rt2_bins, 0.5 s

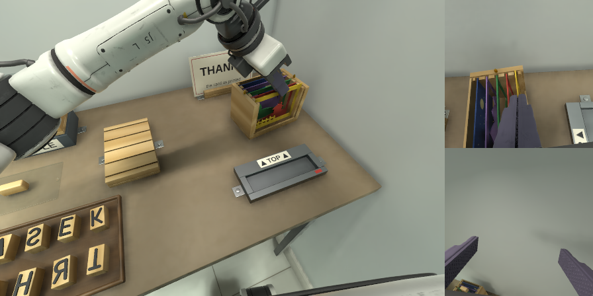R 602 -60 609, 67 64 -37, 53 -77 -36, 128. L 522 -197 122, 23 -61 -76, -94 -35 0, 1. Camera 146 -10 386, 63 -8 -77, -13 -99 0

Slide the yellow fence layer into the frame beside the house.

0 128 128 128 128 128 128 0 128 128 124 128 128 130 224
